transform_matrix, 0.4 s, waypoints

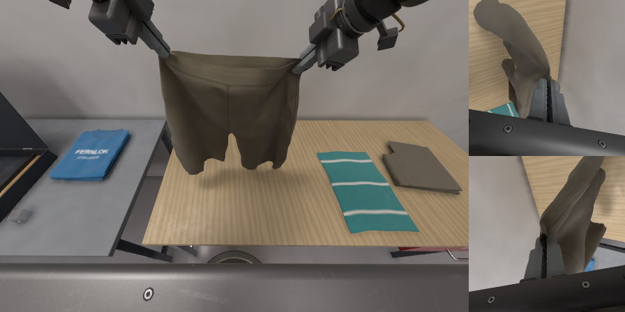R 535 -156 1330, 50 33 -80, -84 -2 -54, 3. L 529 162 1368, 48 -25 -84, 82 -21 53, 3. Base. Head 0 52. Camera 126 1 1496, 62 0 -79, 0 -100 0
right matrix: 0.188 -0.843 0.503 0.535 -0.945 -0.016 0.327 -0.156 -0.268 -0.537 -0.800 1.330; gripper: 0.003
left matrix: 0.303 0.821 0.484 0.529 0.947 -0.205 -0.245 0.162 -0.102 0.533 -0.840 1.368; gripper: 0.003
base: 0.000 0.000 0.000
head: 0.002 0.907

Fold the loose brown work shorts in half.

right matrix: 0.158 -0.816 0.556 0.538 -0.963 -0.004 0.268 -0.162 -0.217 -0.578 -0.787 1.347; gripper: 0.000
left matrix: 0.149 0.820 0.553 0.531 0.967 -0.003 -0.256 0.162 -0.208 0.573 -0.793 1.357; gripper: 0.002
